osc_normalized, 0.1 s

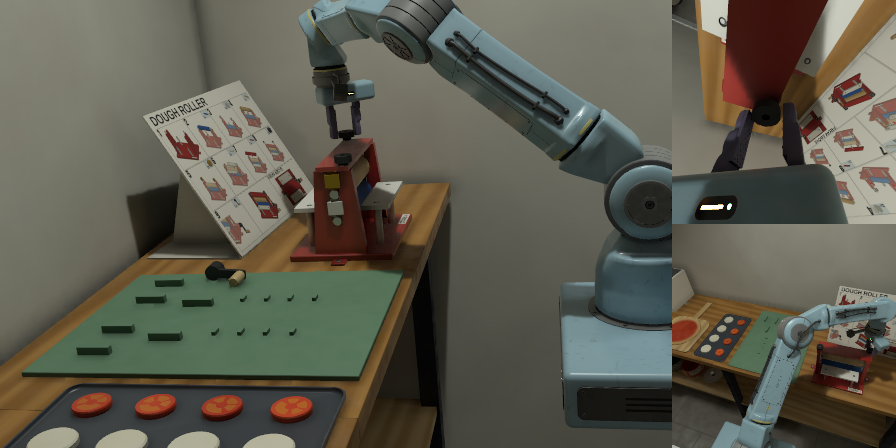R 576 -305 184, 0 0 -100, 81 59 0, 35. Base. Camera 189 1203 469, 25 -93 -29, -97 -23 -11

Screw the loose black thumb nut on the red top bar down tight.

[-0.020, 0.014, 0.000, 0.000, -0.001, 0.344, 0.02, 0.000, 0.000, 0.000]
